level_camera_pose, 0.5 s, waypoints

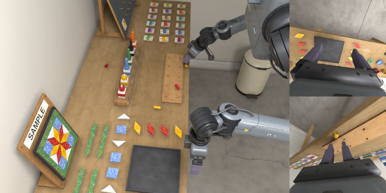R 235 1056 1231, -36 90 24, -55 1 -84, 28. L 178 910 535, 0 100 0, -11 0 -99, 94. Base. Camera 1119, 0 74 67, 100 0 0
R559764558464590524445501416028 L544727384500600500489500401094 B500500500

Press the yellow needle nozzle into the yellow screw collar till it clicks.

R559764558488599502486501401028
